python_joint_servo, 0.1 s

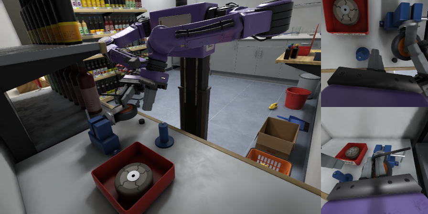R joints 74 19 79 101 -24 82 71, 584 52 1021, 91 22 -35, 24 -97 2, 12. L joints 88 49 85 103 50 79 20, 574 168 1016, 36 -10 -93, -27 -96 0, 0. Torso joints 842. Base. Camera 912 505 1252, -69 -57 -45, -60 79 -8
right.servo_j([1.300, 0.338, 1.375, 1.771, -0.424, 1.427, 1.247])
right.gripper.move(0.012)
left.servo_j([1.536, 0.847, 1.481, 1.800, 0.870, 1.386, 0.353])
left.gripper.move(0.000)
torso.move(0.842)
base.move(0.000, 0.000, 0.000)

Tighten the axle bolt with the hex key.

right.servo_j([1.290, 0.337, 1.369, 1.761, -0.434, 1.418, 1.259])
right.gripper.move(0.000)
left.servo_j([1.536, 0.847, 1.480, 1.800, 0.869, 1.386, 0.353])
